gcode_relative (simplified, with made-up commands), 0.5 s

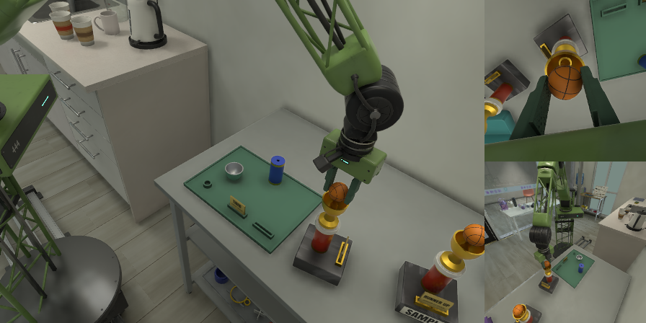R 916 -262 246, 0 0 -100, -65 76 0, 41. Base. Camera 643 -708 766, 10 73 -67, 99 -10 4

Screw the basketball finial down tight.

G91 G1 X0.0 Y0.0 Z0.0 A0.0 B0.0 C-43.8 S38.7
